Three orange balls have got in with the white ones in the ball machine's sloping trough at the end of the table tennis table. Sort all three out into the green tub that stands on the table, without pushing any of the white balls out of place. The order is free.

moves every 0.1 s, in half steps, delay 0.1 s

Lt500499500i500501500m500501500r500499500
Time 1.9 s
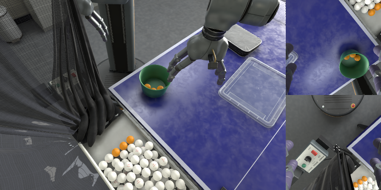C558 R437636420500600500600500494151t522413676i522587676m478587676r478413676e345528452 L549622350500600500400500506152t522588676i522412676m478412676r478588676e590571447

L490508497t500491500i500509500m500509500r500491500
L475522494498502500500t500488500i500512500m500512500r500488500
L461536489496506498500t500489500i500511500m500511500r500489500
L450546484496510496500t500492500i500511500m500511500r500489500
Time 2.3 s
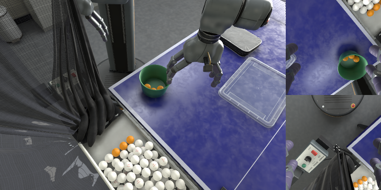C558 R438636420500600500600500494151t522413676i522587676m478587676r478413676e345528452 L545626349500600499400500507135t522577676i522423676m478423676r478577676e589572446

L444550483494512497500t500495500i500511500m500511500r500489500
L442552485490514497500t500495500i500511500m500511500r500489500
L442552485488518495500t500494500i500511500m500511500r500489500
L444552485488520495500t500493500i500511500m500511500r500489500
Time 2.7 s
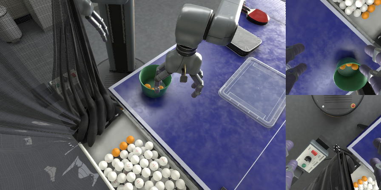C558 R437637420500600500600500494151t522413676i522587676m478587676r478413676e345528452 L533637345503600493401504517114t522569676i522436676m478436676r478564676e587573441

L442550485488522495500t500492500i500511500m500511500r500489500
L442552485485524493500t500492500i500511500m500511500r500489500
L442552485483526493500t500491500i500512500m500512500r500488500e484502479
L445552487483526493500t500491500i500512500m500512500r500488500
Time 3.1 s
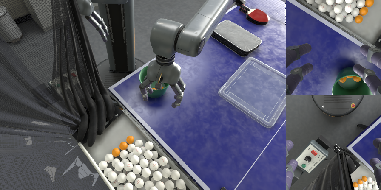C558 R437637420500600500600500494151t522413676i522587676m478587676r478413676e345528452 L520649342506598483406511533091t522559676i522449676m478449676r478551676e583576436

L444548485483526493500t500491500i500512500m500512500r500488500
L445552487483526493500t500491500i500512500m500512500r500488500
L444552485483528493500t500489500i500505500m500505500r500495500
L446554485483528493500t500488500i500506500m500506500r500494500
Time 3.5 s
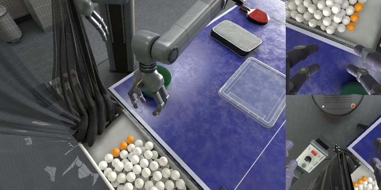C558 R437636420500600500600500494151t522413676i522587676m478587676r478413676e345528452 L508660338506595470416521549065t522547676i522463676m478463676r478537676e579577431

L446554485483526493500t500488500
L448556485485524493500t500497499i500507499m500507499r500493499
L450556484486524495500t500489497i500518495m500518495r500482495
L452556482486522495500t500496499i500505499m500505499r500495499
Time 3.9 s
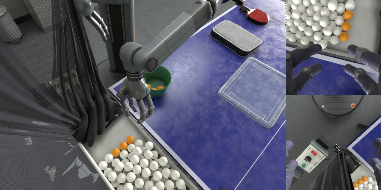C558 R437636420500600500600500494151t522413676i522587676m478587676r478413676e345528452 L496672334504591458428532562048t522536676i522470676m478470676r478530676e574580425

L456558482488520495500t500489498i500510497m500510497r500490497e467514471
L458562480489518495500t500502501i500490502m500490502r500510502
L464560481490516497500i500491502m500491502r500509502
L474554484492512497500
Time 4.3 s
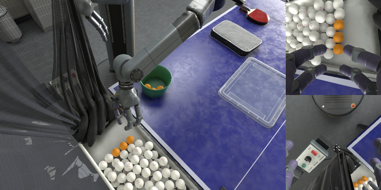C558 R437636420500600500600500494151t522413676i522587676m478587676r478413676e345528452 L486685330501587450439540569036t522529675i522475674m478475674r478525674e566584419

L487542485494508499500t500501501
L495532488496506498500
L499520494
L500506498498502500500
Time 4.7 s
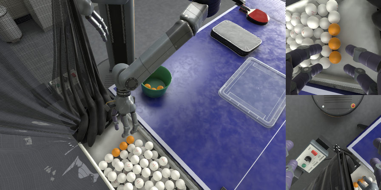C558 R438636420500600500600500494151t522413676i522587676m478587676r478413676e345528452 L483694327499585447444544571044t522532676i522469676m478469676r478531676e561589416

hold
hold
L500502500
L503520494
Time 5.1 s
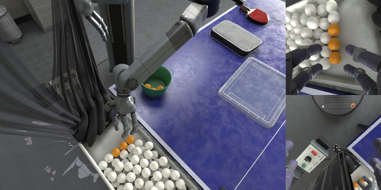C558 R437636420500600500600500494151t522413676i522587676m478587676r478413676e345528452 L483694327499584446445544571044t522532676i522468676m478468676r478531676e561589416

L505540489
L505550486
L504552482
L504542482
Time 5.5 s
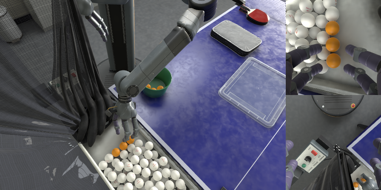C558 R437636420500600500600500494151t522413676i522587676m478587676r478413676e345528452 L484703324499585447445544571044t522532676i522468676m478468676r478532676e558593414

L501530484
L501518490
L499510494
hold
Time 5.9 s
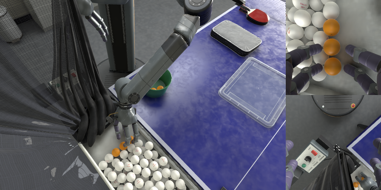C558 R437636420500600500600500494151t522413676i522587676m478587676r478413676e345528452 L484709321499585447445544571044t522532676i522468676m478468676r478532676e555597413

hold
Lt500496500i500504500m500504500r500496500
Lt500495500i500505500m500505500
Lt500495500r500495500
Lt500495500i500505500m500505500r500495500
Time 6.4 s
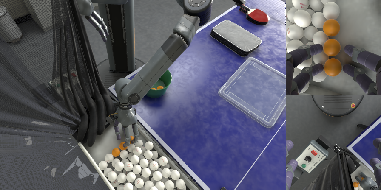C558 R437636420500600500600500494151t522413676i522587676m478587676r478413676e345528452 L484710320499584446445544571038t522528676i522471676m478471676r478529676e554597413

Lt500499500i500501500m500501500r500499500
hold
hold
hold
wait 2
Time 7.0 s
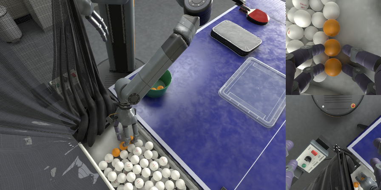C558 R437636420500600500600500494151t522413676i522587676m478587676r478413676e345528452 L484710320499584446445544571033t522526676i522474676m478473676r478527676e554597413

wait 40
L500498500
L498490502
L495476507
L491456515
L490442521
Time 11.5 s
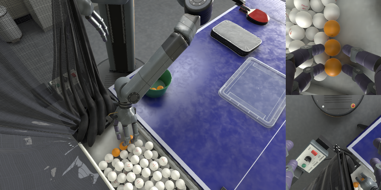C558 R437637420500600500600500494151t522413676i522587676m478587676r478413676e345528452 L483707321499584446445544571033t522526676i522474676m478473676r478527676e555596413

L492438527t500499500i500501500m500502500r500498500e521464508
L497446528
L498468518
L499492506
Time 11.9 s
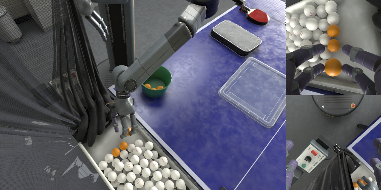C558 R437636420500600500600500494151t522413676i522587676m478587676r478413676e345528452 L482694327499584446445544571032t522525676i522474676m478473676r478527676e560589415

hold
hold
hold
L510472519502500502500
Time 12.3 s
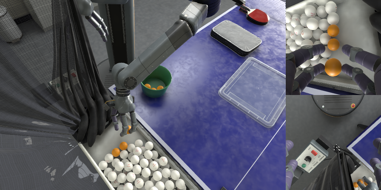C558 R437637420500600500600500494151t522413676i522587676m478587676r478413676e345528452 L482694327499584446445544571031t522525676i522475676m478473676r478527676e561589415

L522442538506498501500
L533424549508498503500
L536422561512496503500
L540428569518496504500
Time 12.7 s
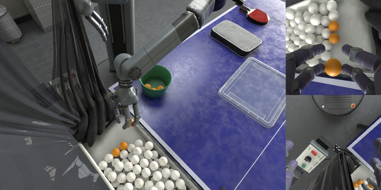C558 R437637420500600500600500494151t522413676i522587676m478587676r478413676e345528452 L486683334498586449443541572031t522525676i522475676m478473676r478527676e569584421

L543436572521496506500
L547446578523494506500
L550456584525494506500
L552468588525494506500
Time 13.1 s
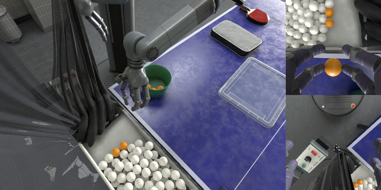C558 R437637420500600500600500494151t522413676i522587676m478587676r478413676e345528452 L495669350496592461439528574031t522525676i522475676m478473676r478527676e582579434

L554478589525494506500e547500574
L554488591525494506500e541502575
L554496591523494506500
L552502588520496504500
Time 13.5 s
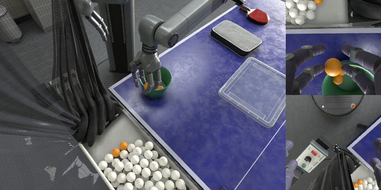C558 R437636420500600500600500494151t522413676i522587676m478587676r478413676e345528452 L507664370493597477435513575031t522525676i522475676m478473676r478527676e593580451

L550502582518496504500
L540502569512498503500
L529502552508498501500
L514502527
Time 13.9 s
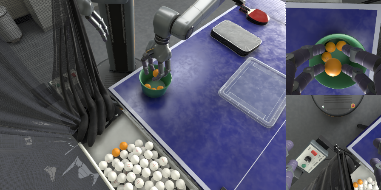C558 R438636420500600500600500494151t522413676i522587676m478587676r478413676e345528452 L517664388489599488433502574031t522525676i522475676m478473676r478527676e600583469

L505502508
hold
hold
hold
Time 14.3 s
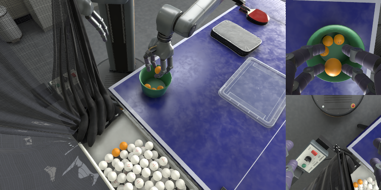C558 R437637420500600500600500494151t522413676i522587676m478587676r478413676e345528452 L519665392490599490433500574031t522525676i522475676m478473676r478527676e600584472

L498528504
L497558506
L496578504
L498582502
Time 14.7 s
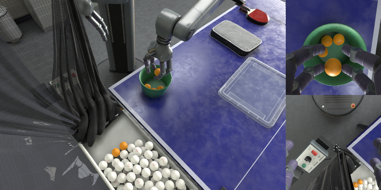C558 R437636420500600500600500494151t522413676i522587676m478587676r478413676e345528452 L519671392490599491433500574031t522525676i522475676m478473676r478527676e600584471

L498574502
L498558500
L500536502500500500500t500502500i500499500m500500499r500500499
L500518502t500505500i500496500m500497500r500503500
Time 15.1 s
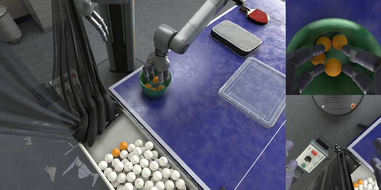C558 R438636420500600500600500494151t522413676i522587676m478587676r478413676e345528452 L518687392490599491433500574031t522525676i522475676m478473676r478527676e599586466

L500506500t500506500i500494500m500495500r500505500
Lt500505500i500494500
hold
hold
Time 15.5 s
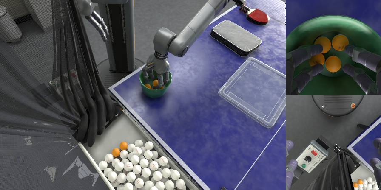C558 R437636420500600500600500494151t522413676i522587676m478587676r478413676e345528452 L519689393490599491433500574042t522531676i522470676m478469676r478531676e599586465

hold
L500494500
L500464500
L498432498
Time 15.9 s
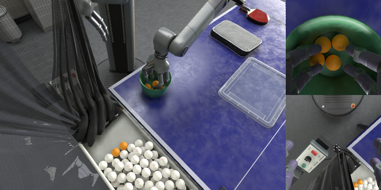C558 R437637420500600500600500494151t522413676i522587676m478587676r478413676e345528452 L519689393490599491433500574045t522532676i522468676m478468676r478532676e599586466

L488414483
Re500500502 L477416464e491480471
L462446437498502498500
L450480416496502498500
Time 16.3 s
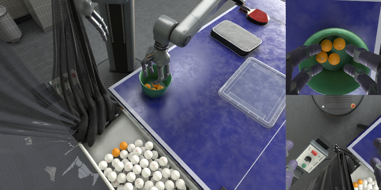C558 R438636421500600500600500494151t522413676i522587676m478587676r478413676e345528452 L516672389489599490433500574045t522532676i522468676m478468676r478532676e599584465

L444502409492502497500
L442508409486502497500
L442512411482504496500e448490414
L444516413479504494500e449490424
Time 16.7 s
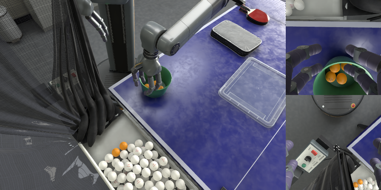C558 R437637420500600500600500494151t522413676i522587676m478587676r478413676e345528452 L504671370491598485434506575045t522532676i522468676m478468676r478532676e590581445

L446520411477506494500e445498429
L448530412475506494500e444506435
L448538414473506494500e440506437
L452548418475506494500
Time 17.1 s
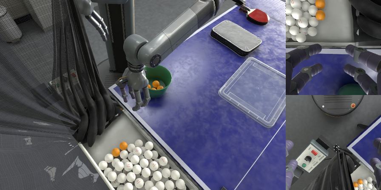C558 R437636420500600500600500494151t522413676i522587676m478587676r478413676e346527452 L492675350495595470438520575045t522532676i522468676m478468676r478532676e577580429

L455552420475506494500
L459562425477506494500
L464566431480504496500
L470566440482504498500
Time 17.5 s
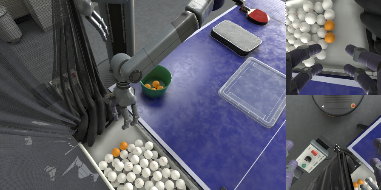C558 R437637420500600500600500494151t522413676i522587676m478587676r478413676e346527451 L482686332498589455442535573046t522532676i522468676m478468676r478532676e563584417

L480558454486504497500
L485544467
L492524483
L499508494496500500500
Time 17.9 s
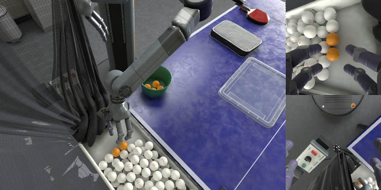C558 R437637420500600500600500494151t522413676i522587676m478587676r478413676e346527451 L476698320499585448444543571046t522532676i522468676m478468676r478532676e552591411

hold
L502502502
L502506500
L501524488
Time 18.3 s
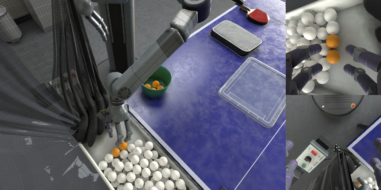C558 R438636420500600500600500494151t522413676i522587676m478587676r478413676e346527451 L476699320499584446444544570046t522532676i522468676m478468676r478532676e551592411

L502542474
L499544472
L500536478
L499522486
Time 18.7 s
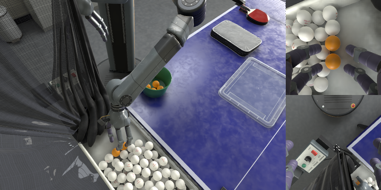C558 R437637420500600500600500494151t522413676i522587676m478587676r478413676e346527451 L476707315499585447444544571046t522532676i522468676m478468676r478532676e547597409

L501512492
L500504496
hold
hold
